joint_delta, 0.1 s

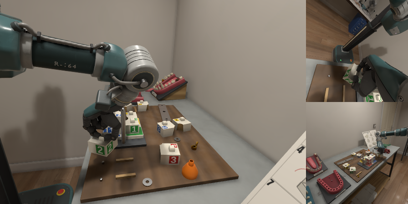R joints 97 78 -108 87 123 -100 -136, 391 -402 910, 9 10 -99, -78 62 -1, 4, tips 18 32 107, 18 59 109, 7 44 67, -10 40 60, -21 39 54. Torso joints 662. Camera 378 -785 1151, 34 88 -34, 94 -35 5

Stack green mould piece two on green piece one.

R594502486506523431542496t500508496i501491496m500500498r500501498l500501498
